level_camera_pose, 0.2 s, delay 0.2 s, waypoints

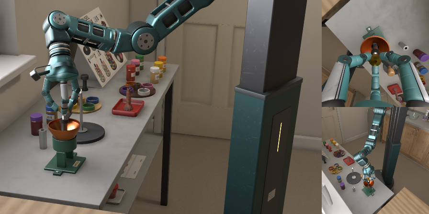R -267 583 1411, 0 100 0, -32 1 95, 22, tips 0 -19 151, 17 10 151, -18 10 151. Base. Camera 774, 1 38 93, 100 -4 0
R433646603500600500468501595022t500500500i500500500m500500500 B500500500

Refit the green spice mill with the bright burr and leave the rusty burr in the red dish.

R433650603500600499468501595008t500517491i478487486m522487487
